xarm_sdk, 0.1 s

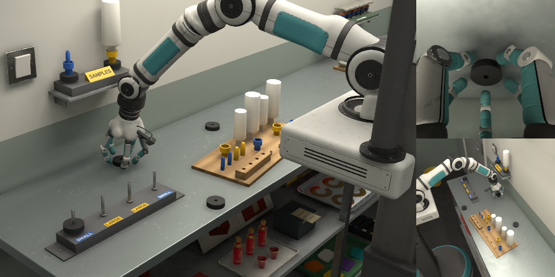R 747 148 22, 22 0 -97, 79 59 18, 61, tips 0 -38 147, 36 -12 147, 23 31 147, -23 31 147, -37 -12 146. Base. Camera -490 1265 865, 57 -70 -42, -76 -64 4
arm.set_servo_cartesian([747.4, 148.1, 22.0, 169.6, 7.7, 125.5])
arm.set_gripper_position(327)
arm.move_thumb(0.0, -38.0, 146.6)
arm.move_index(36.3, -11.7, 146.6)
arm.move_middle(22.8, 31.2, 146.6)
arm.move_ring(-22.7, 31.2, 146.6)
arm.move_little(-36.6, -12.1, 146.4)
base.move(0.0, 0.0, 0.0)

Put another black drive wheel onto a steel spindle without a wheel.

arm.set_servo_cartesian([747.0, 148.1, 19.0, 169.5, 7.7, 125.5])
arm.set_gripper_position(272)
arm.move_thumb(0.0, -33.1, 146.7)
arm.move_index(31.2, -10.6, 146.6)
arm.move_middle(19.3, 26.6, 146.5)
arm.move_ring(-19.3, 26.6, 146.6)
arm.move_little(-29.8, -9.9, 146.4)
